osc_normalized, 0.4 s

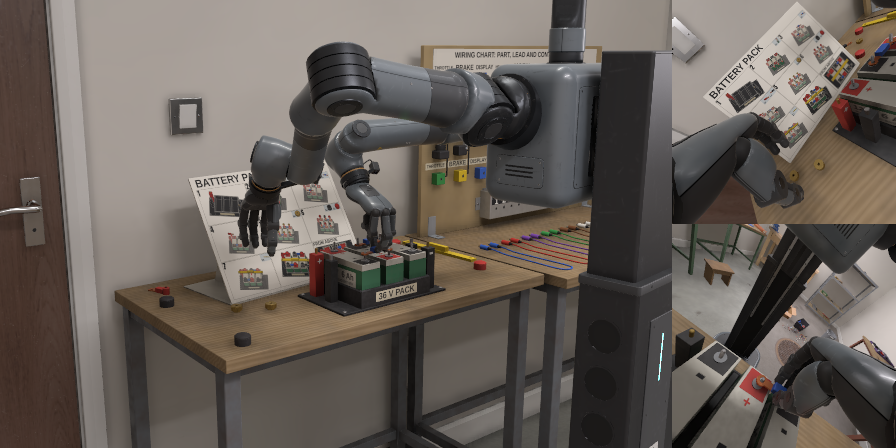R 410 112 133, -1 2 -100, -99 12 1, 8, tips 16 34 124, 24 58 125, 6 59 125, -14 42 56. L 514 342 155, 1 1 -100, -93 37 0, 56, tips 17 -10 124, 27 -83 125, 6 -83 125, -16 -83 121. Base. Camera -695 1298 538, 71 -67 -22, -69 -72 0

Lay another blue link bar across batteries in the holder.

[-0.005, -0.002, -0.064, 0.000, 0.000, 0.000, 1.00, 0.007, 0.003, -0.005, 0.000, 0.000, 0.000, 0.000, 0.000, 0.000, -0.001, 0.008, -0.004, 0.000, 0.000, 0.000, 0.000, 0.000, 0.000, -0.17, 0.000, 0.000, 0.000, 0.000, 0.000, 0.000, 0.000, 0.000, 0.000, 0.000, 0.000, 0.000, 0.000, 0.000, 0.000]
